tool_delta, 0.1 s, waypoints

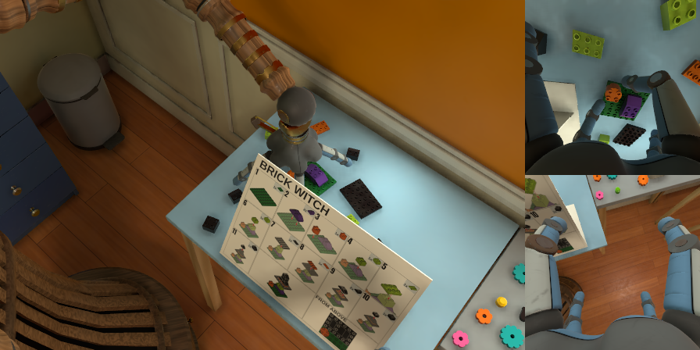R 169 962 93, 45 87 20, -15 29 -94, 195, tips 0 -110 179, 109 0 179, 0 109 179, -109 0 179. L 53 1169 691, 0 100 1, -18 -1 98, 52, tips 0 36 179, 142 0 160, 0 -36 178, -142 0 161. Base. Camera 1198, -2 86 51, 100 2 0

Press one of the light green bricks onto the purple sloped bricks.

R500500501 L500500488501501501501t500500499i503500498m500499500r497500497 B500499500
